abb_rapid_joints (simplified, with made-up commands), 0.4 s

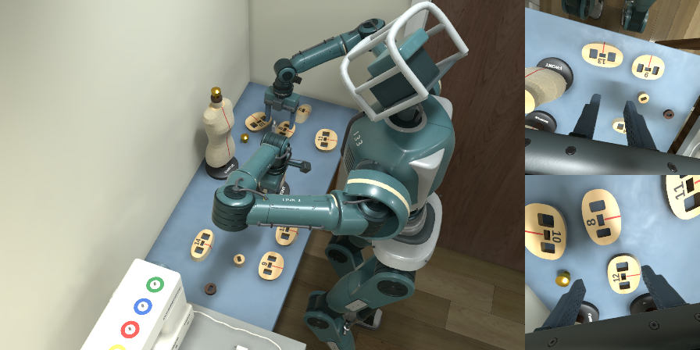R joints 65 62 -87 96 83 -67 -52, 439 -313 117, 0 15 -99, -100 8 1, 77. L joints 103 29 -111 125 -89 71 -86, 326 75 236, 0 0 -100, 0 100 0, 33. Torso joints 430. Base. Camera 14 1032 1567, 21 -59 -78, -94 -34 0
T_ROB_R: MoveAbsJ [65.4,62.4,-87.4,96.4,83.4,-67.3,-52.2], v10, fine, tool0;
T_ROB_R: g_MoveTo 77.0;
T_ROB_L: MoveAbsJ [102.8,28.5,-111.2,124.6,-88.9,71.2,-86.1], v10, fine, tool0;
T_ROB_L: g_MoveTo 32.5;
Set_torso [429.5];
Set_base [0.0,0.0,0.0];

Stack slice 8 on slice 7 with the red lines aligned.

T_ROB_R: MoveAbsJ [62.3,62.6,-89.9,91.2,76.3,-66.2,-52.7], v200, fine, tool0;
Set_base [0.0,0.1,0.0];
